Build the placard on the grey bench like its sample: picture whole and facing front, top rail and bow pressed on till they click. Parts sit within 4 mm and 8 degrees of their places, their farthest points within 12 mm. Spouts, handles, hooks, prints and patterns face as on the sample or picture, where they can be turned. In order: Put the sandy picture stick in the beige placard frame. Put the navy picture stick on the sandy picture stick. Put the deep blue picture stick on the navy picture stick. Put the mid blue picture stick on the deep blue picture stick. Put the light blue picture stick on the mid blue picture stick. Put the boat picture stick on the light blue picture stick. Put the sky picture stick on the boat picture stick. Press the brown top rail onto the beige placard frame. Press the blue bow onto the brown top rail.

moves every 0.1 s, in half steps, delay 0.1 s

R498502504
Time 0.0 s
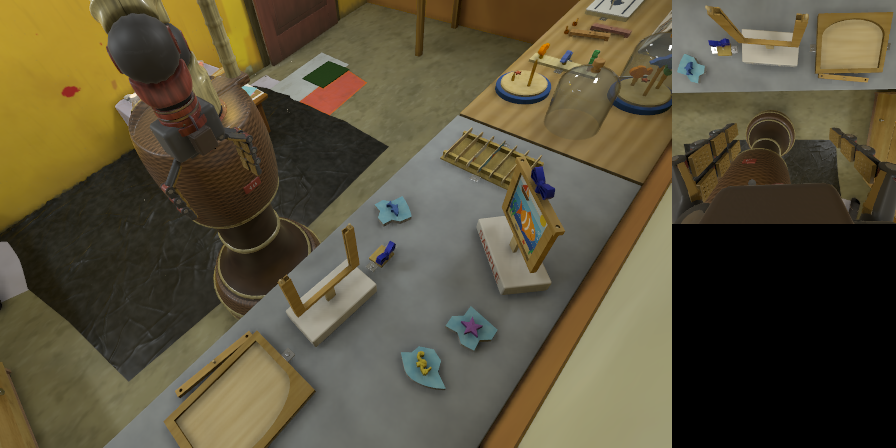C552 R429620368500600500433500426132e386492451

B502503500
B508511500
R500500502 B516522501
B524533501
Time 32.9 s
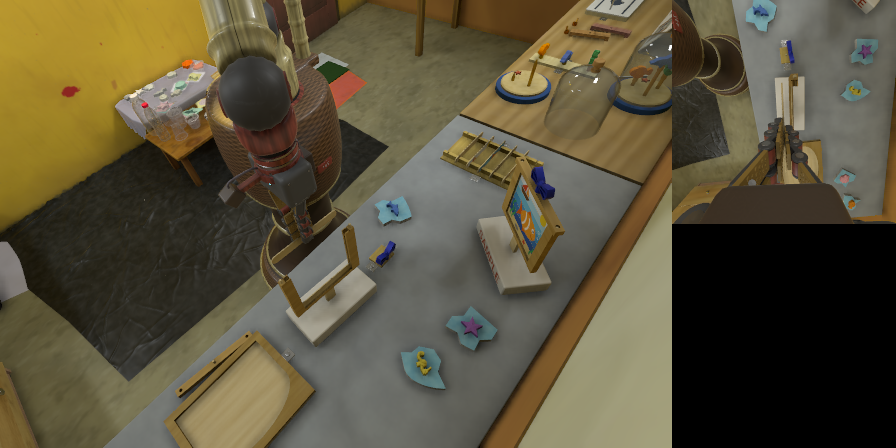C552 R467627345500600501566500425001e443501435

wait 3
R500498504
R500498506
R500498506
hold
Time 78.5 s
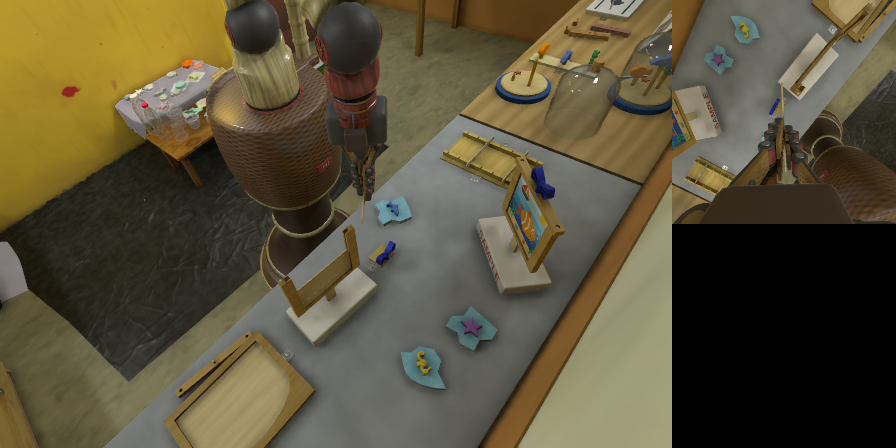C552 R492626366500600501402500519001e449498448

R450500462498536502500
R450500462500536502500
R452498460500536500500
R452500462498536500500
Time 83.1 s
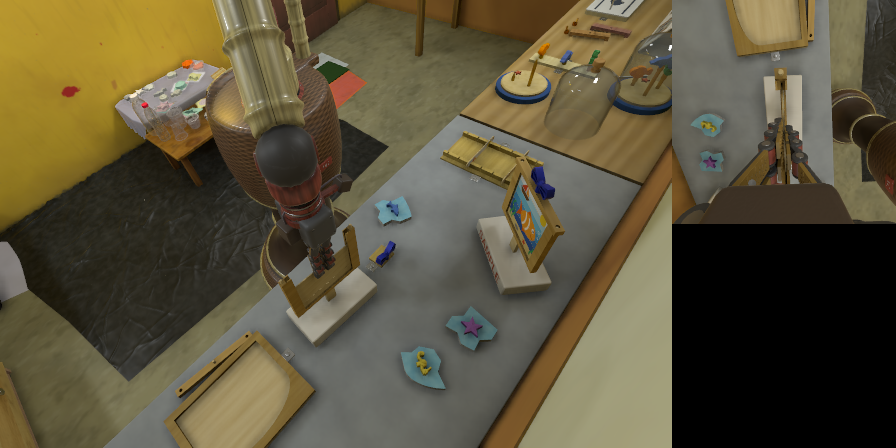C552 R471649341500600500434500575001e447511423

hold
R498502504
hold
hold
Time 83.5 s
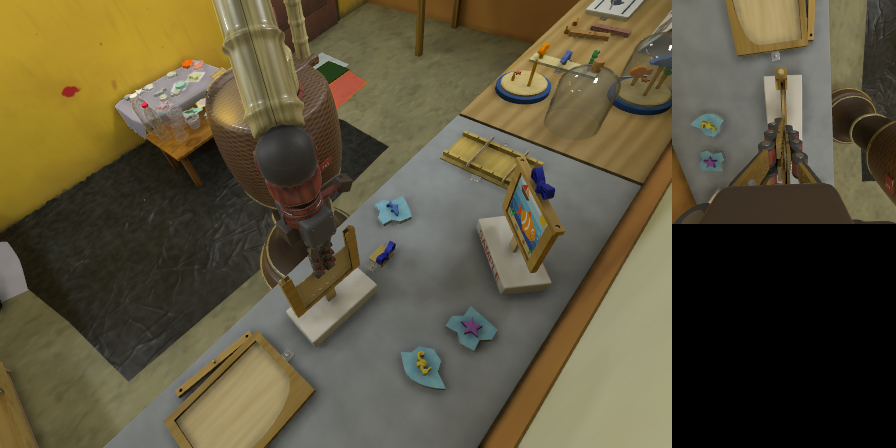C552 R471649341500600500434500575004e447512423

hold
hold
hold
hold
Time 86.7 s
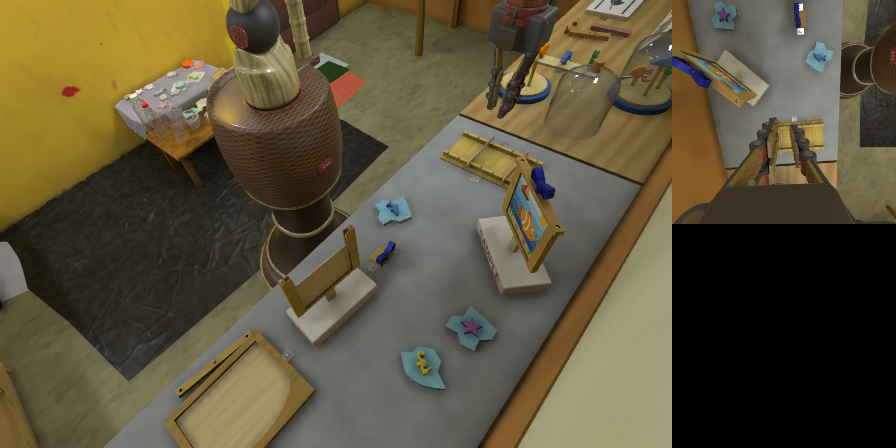C552 R570622412499600500430499571018e482505459

R554586542
R548590538
R546594536502498498500
R546594536
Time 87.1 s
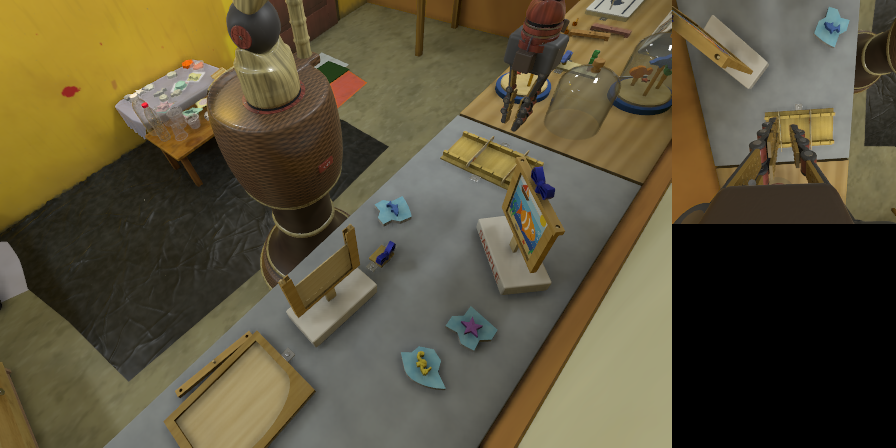C552 R582641421498600500429499570018e496515458

R546594536500498496500
R546592536
R542592536
R534586528500498498500
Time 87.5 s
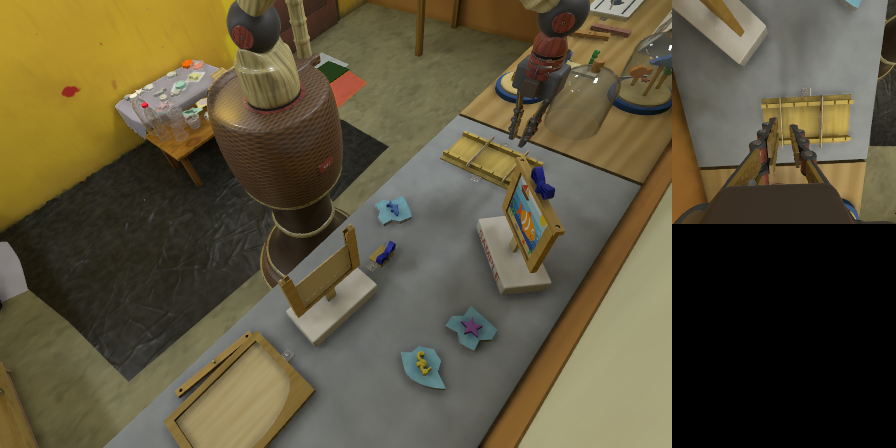C552 R593661429499600500428499570018e509528459

R524574520
R514554510
R502538504
R498522500
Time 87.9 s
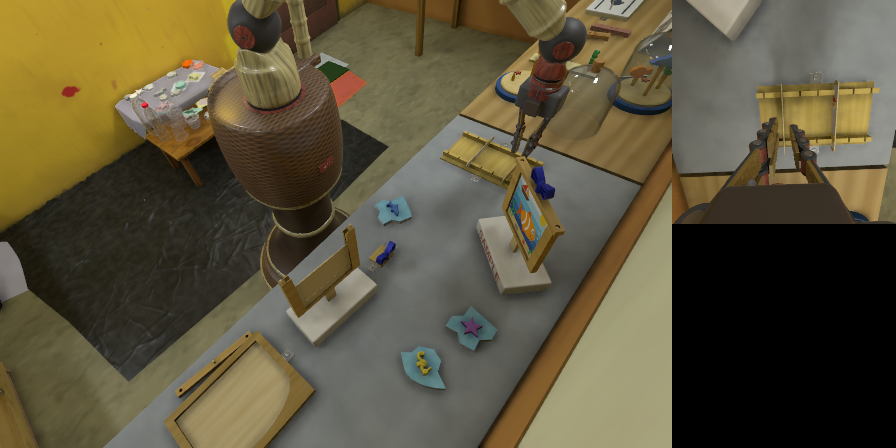C552 R598674432499600500428499569018e516536459

R498510500
hold
hold
hold
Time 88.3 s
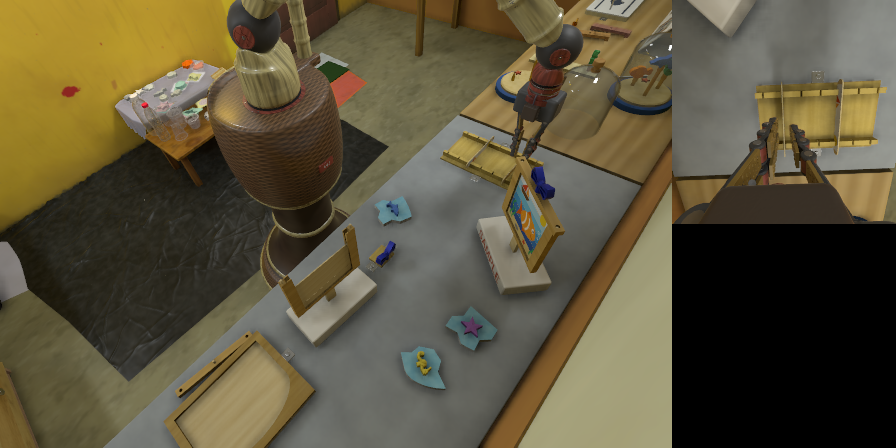C552 R598676432500600500428500569018e516537459

R496500500
hold
R494500498
R494498496
hold
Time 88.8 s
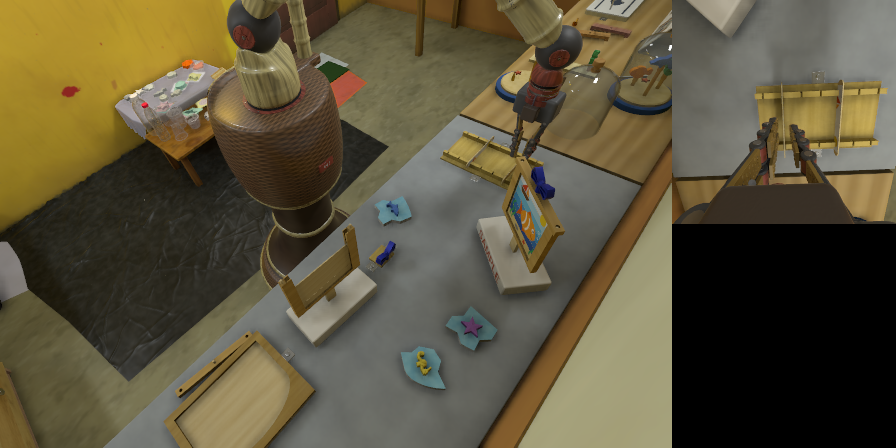C552 R597676432500600500428500569018e516537458

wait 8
R498496502
hold
hold
hold
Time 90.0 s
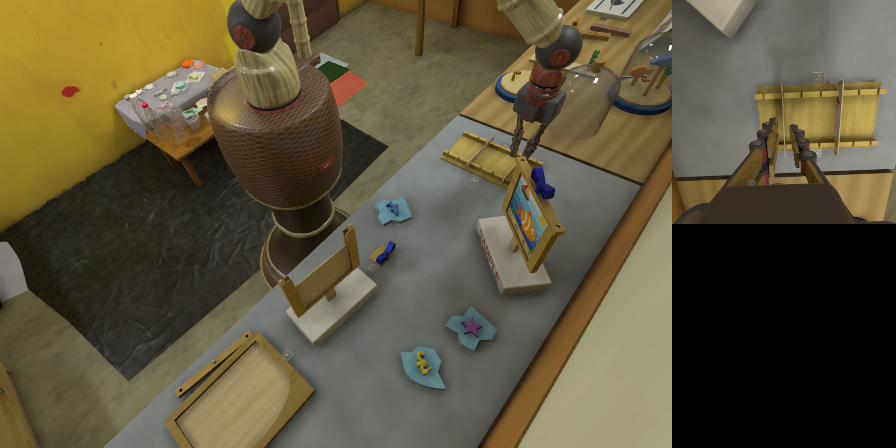C552 R597676432500600500428500569018e516537458

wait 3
R496508500
R496518500
R496530500
R498534500
R496530500
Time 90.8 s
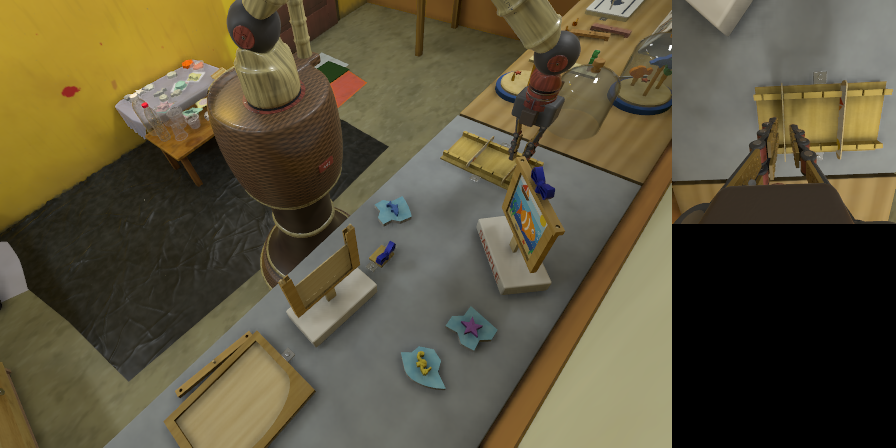C552 R597681432500600500428500569018e518541458

R496522500
R496514500
R496506500
hold
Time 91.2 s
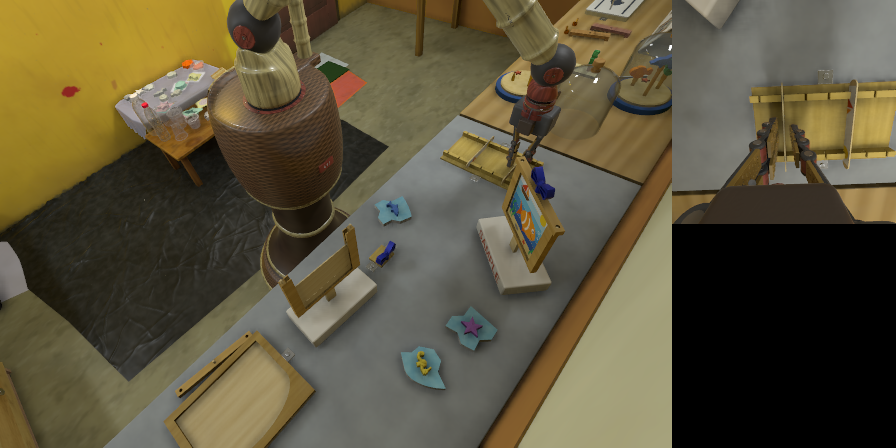C552 R597685431500600500428500569018e519543457

hold
R498498502500500500482
hold
hold
R496498500
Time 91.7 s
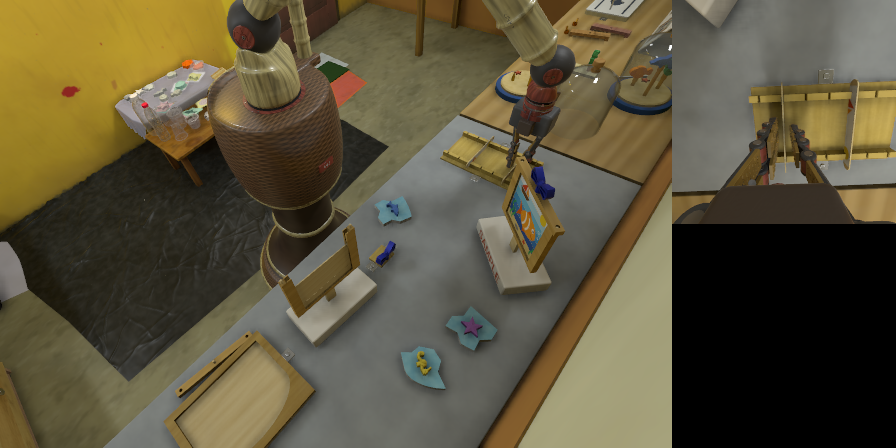C552 R597685432500600500428500569018e519543457

hold
hold
hold
hold
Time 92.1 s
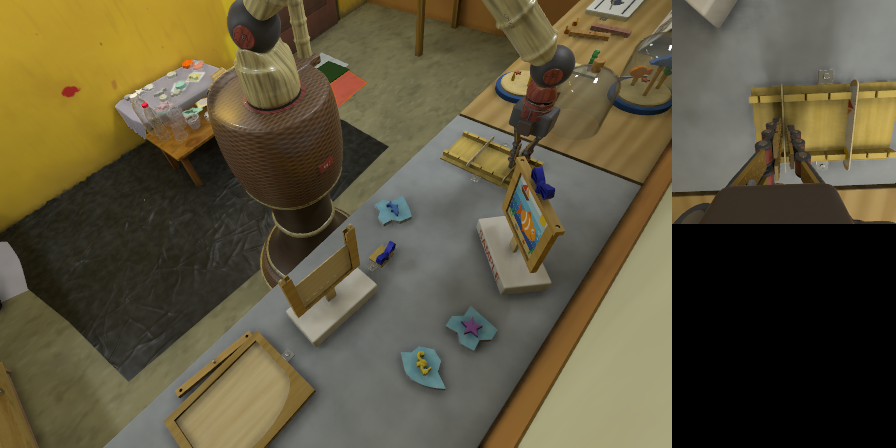C552 R597685432500600500428500569002e519543457

hold
hold
R496488500
R496472500
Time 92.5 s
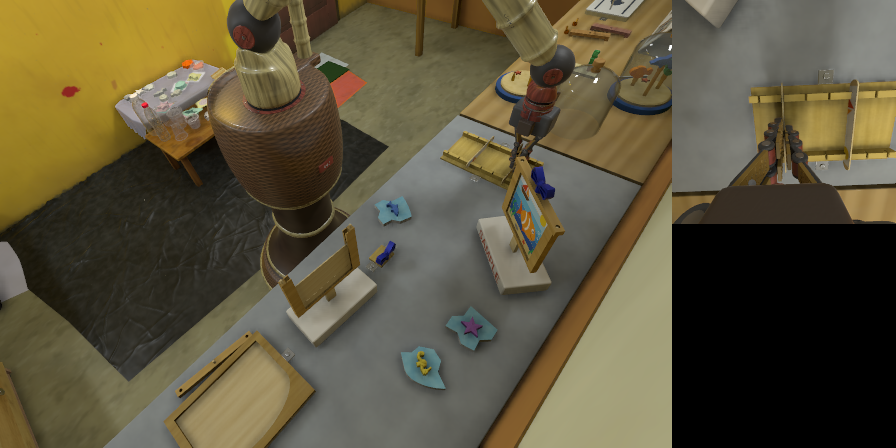C552 R597685432500600500428500569001e519543457

R496448500
R494430498
R488410494
R480398488
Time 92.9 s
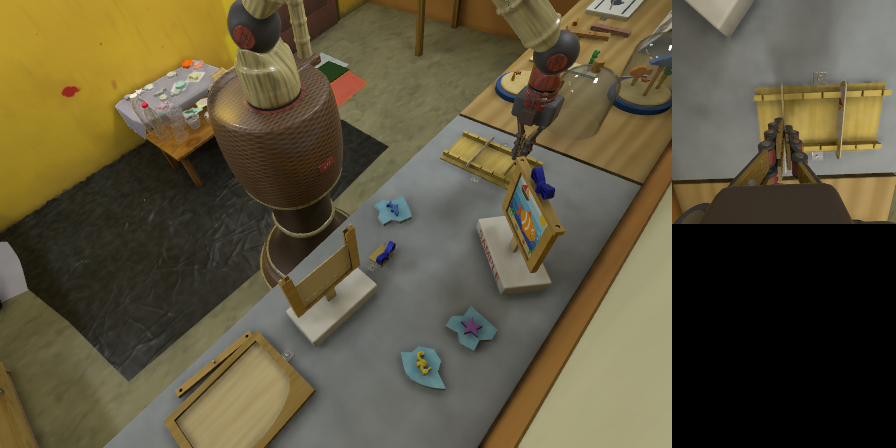C552 R597673431500600500428500569001e513533458

R470394482
R462398476500502502500
R460400474
R458400474500502502500
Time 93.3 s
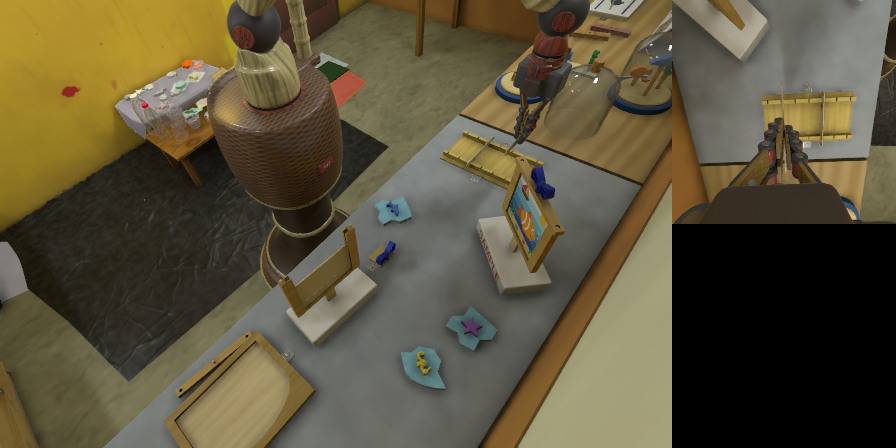C552 R590651427500600500428500570001e502520459

R458400472
R456400472500502500500
R450404468
R442412462500502502500
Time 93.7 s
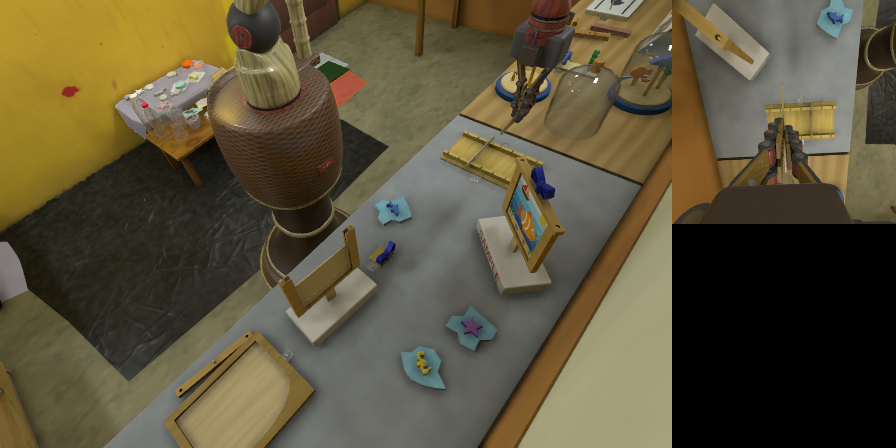C552 R581630421501600500429501570001e488508460

R432428454
R422446448500502502500
R412468442
R406486440500502502500
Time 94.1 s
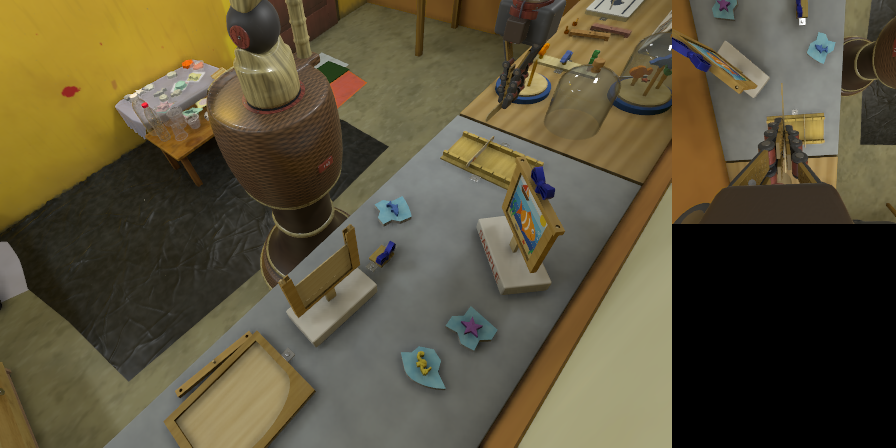C552 R566616411501600500430500571001e475501460

R406496438
R406500438
R406504438500502500500
R406508438
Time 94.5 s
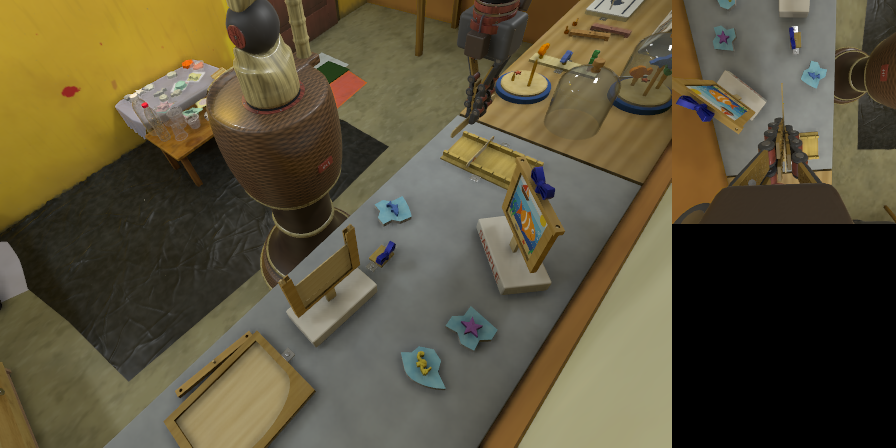C552 R546615398500600500430500572001e465498458

R406510438498502502500
R406512438
R406514440
R406514440500502502500
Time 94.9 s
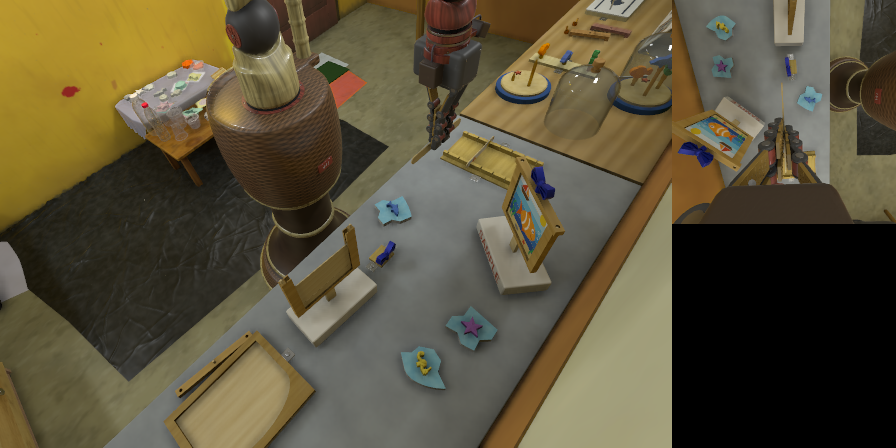C552 R527618385500600500431500573001e458497455

R406514438
R408514438
R408516438498502500500
R406516440
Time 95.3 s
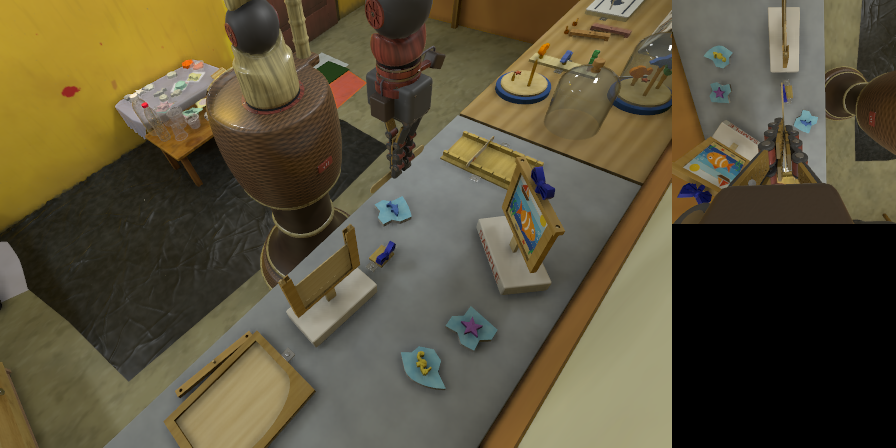C552 R507621371500600501432500573001e452497450

R406514440498502502500
R408514438
R410514438
R412514442498502502500
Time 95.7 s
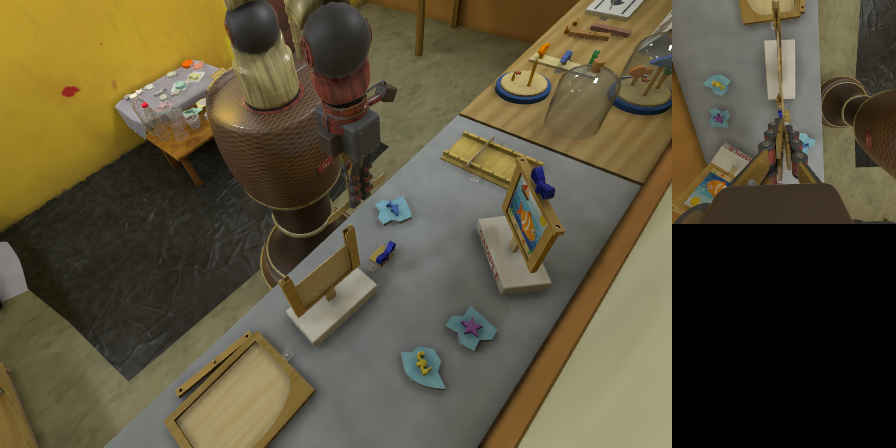C552 R487624358501600500433500574001e447499443

R420512450
R434510458
R452508470
R468504480
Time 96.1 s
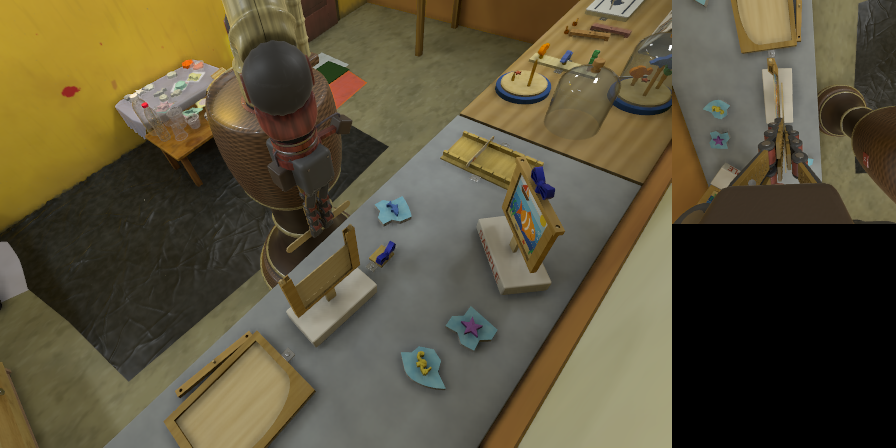C552 R471627348500600500434500575001e443501437

R482500490
R490500498
hold
R498500502
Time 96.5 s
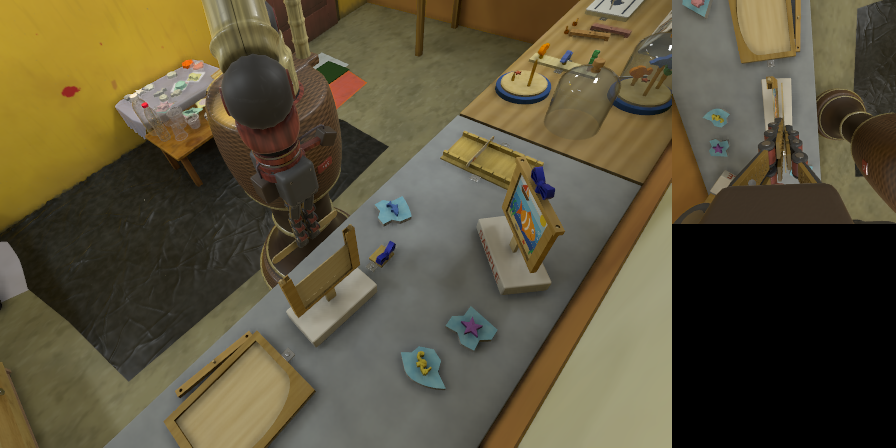C552 R467627345500600500434500575001e443502436

hold
hold
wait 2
R500498506
hold
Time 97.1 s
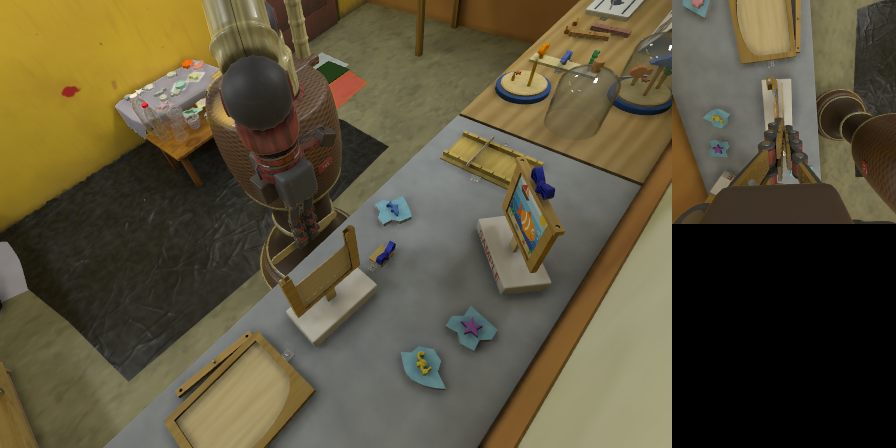C552 R467627345500600500434500575001e443502436

R500498506
hold
R500500504
hold
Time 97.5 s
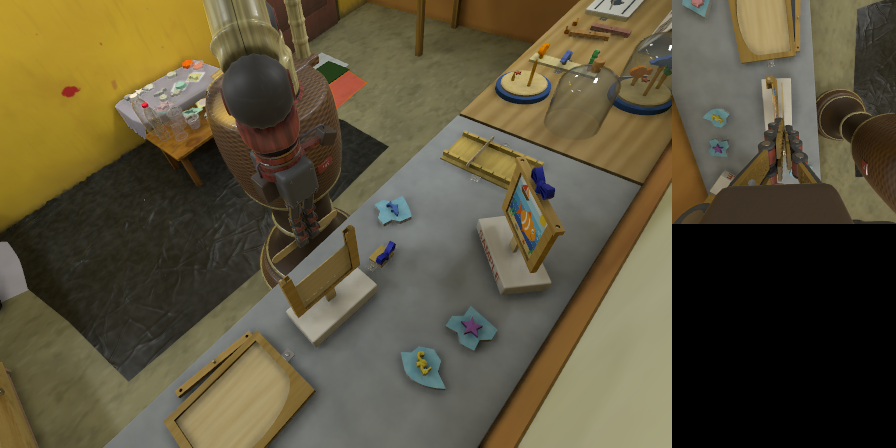C552 R467627345500600500434500575001e443502436

hold
hold
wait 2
R506502494
R514508486500502500500
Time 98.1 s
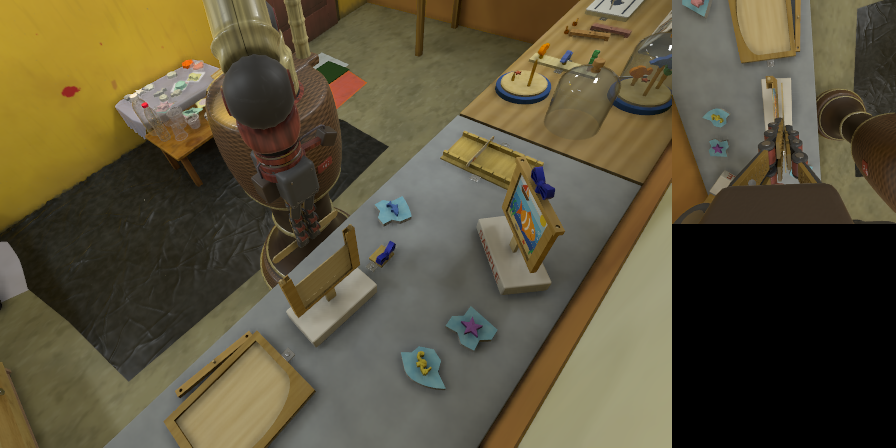C552 R468627345500600500434500575001e443502436

R518518484
R516526486
R508532494
R500532500
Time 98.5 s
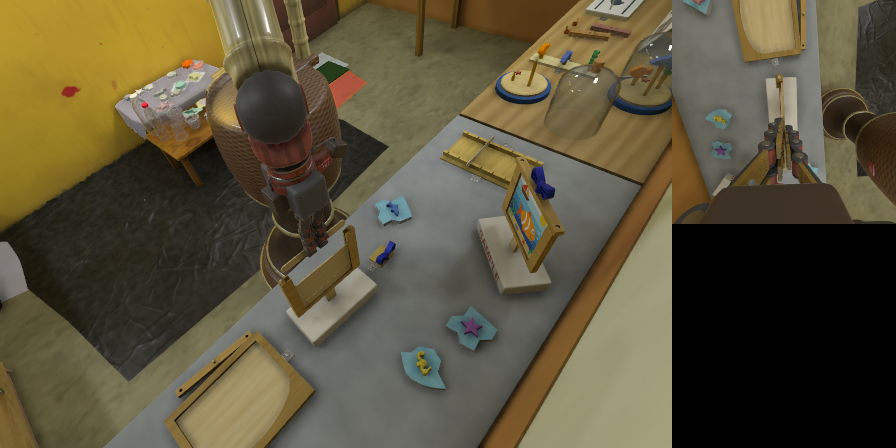C552 R471632341499600500434499575001e445505430

R498534504
R498536504
R498536502
R498532502
